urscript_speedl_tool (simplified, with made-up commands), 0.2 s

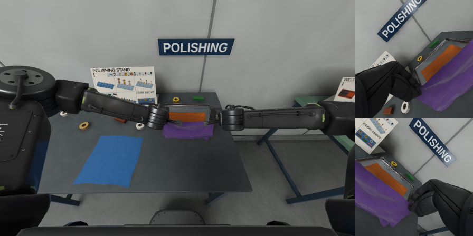R 170 445 376, 1 99 16, 3 -16 99, 0, tips 12 34 103, 18 44 105, 3 45 104, -10 39 102, -23 42 92. L -54 446 384, 0 99 16, -3 16 -99, 0, tips 12 -26 105, 17 -38 104, 4 -37 105, -10 -38 102, -24 -40 92. Base. Head 0 48. Camera 629, 0 74 67, 100 0 0

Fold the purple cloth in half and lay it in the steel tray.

right: speedl(in_tool([0.002, 0.176, 0.016, -0.28, 0.02, 0.00]), a=5)
right: rq_move(254)
right: set_thumb([0.000, 0.000, 0.000])
right: set_index([0.000, 0.000, 0.000])
right: set_middle([0.000, 0.000, 0.000])
right: set_ring([0.000, 0.000, 0.000])
right: set_little([0.000, 0.000, 0.000])
left: speedl(in_tool([0.000, -0.171, 0.015, 0.25, 0.02, 0.00]), a=5)
left: rq_move(254)
left: set_thumb([0.000, 0.000, 0.000])
left: set_index([0.000, 0.000, 0.000])
left: set_middle([0.000, 0.000, 0.000])
left: set_ring([0.000, 0.000, 0.000])
left: set_little([0.000, 0.000, 0.000])
set_base([0.000, 0.000, 0.00])
set_head([0.00, 0.00])
